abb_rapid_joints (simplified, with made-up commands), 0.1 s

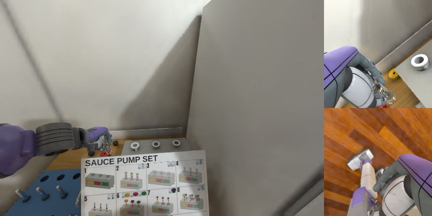R joints -11 30 -45 52 8 21 -152, -29 -214 491, 75 43 -51, -60 12 -79, 30, tips 15 25 124, 21 69 125, 4 69 126, -12 70 122. L joints 121 87 -106 132 39 -58 69, 468 328 988, 19 3 -98, -97 -14 -19, 13, tips 15 -34 123, 24 -62 125, 5 -62 125, -10 -42 56. Torso joints 439. Base. Camera 173 18 1353, 88 17 -45, 20 -98 0
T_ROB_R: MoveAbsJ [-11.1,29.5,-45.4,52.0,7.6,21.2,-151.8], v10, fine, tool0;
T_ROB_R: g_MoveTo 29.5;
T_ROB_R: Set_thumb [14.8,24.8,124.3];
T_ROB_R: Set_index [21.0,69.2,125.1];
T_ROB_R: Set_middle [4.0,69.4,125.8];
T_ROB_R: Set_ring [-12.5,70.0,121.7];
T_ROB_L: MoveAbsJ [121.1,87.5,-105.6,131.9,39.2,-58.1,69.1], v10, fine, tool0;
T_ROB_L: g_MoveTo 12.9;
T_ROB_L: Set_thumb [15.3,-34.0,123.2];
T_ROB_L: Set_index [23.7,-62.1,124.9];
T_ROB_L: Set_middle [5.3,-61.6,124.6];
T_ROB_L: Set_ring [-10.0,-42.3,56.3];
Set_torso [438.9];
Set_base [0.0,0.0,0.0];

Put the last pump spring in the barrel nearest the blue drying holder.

T_ROB_R: MoveAbsJ [-11.0,29.4,-45.4,51.8,7.6,21.4,-151.8], v10, fine, tool0;
T_ROB_R: g_MoveTo 29.6;
T_ROB_R: Set_thumb [14.6,24.5,124.3];
T_ROB_R: Set_index [21.0,69.1,124.8];
T_ROB_R: Set_ring [-12.5,70.3,121.8];
T_ROB_L: MoveAbsJ [126.3,78.0,-110.3,128.8,37.8,-58.3,74.0], v400, fine, tool0;
T_ROB_L: g_MoveTo 0.0;
T_ROB_L: Set_thumb [17.3,-54.9,115.2];
T_ROB_L: Set_index [21.6,-50.8,121.2];
T_ROB_L: Set_middle [5.2,-50.6,119.8];
T_ROB_L: Set_ring [-9.9,-41.5,56.7];
Set_base [-0.2,0.1,0.0];
